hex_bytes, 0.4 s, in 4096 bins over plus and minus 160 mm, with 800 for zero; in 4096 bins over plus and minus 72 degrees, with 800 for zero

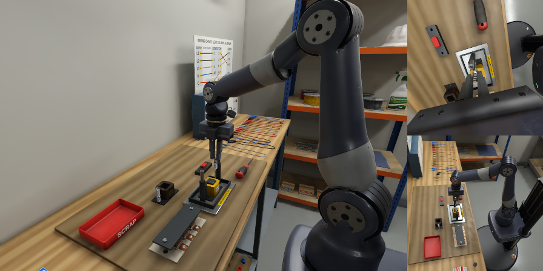R 40 337 679, 0 100 0, 89 0 -45, 12. Base. Camera 489, 0 36 93, 100 1 0

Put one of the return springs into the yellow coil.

8017FC8A1800800800EB8800800800
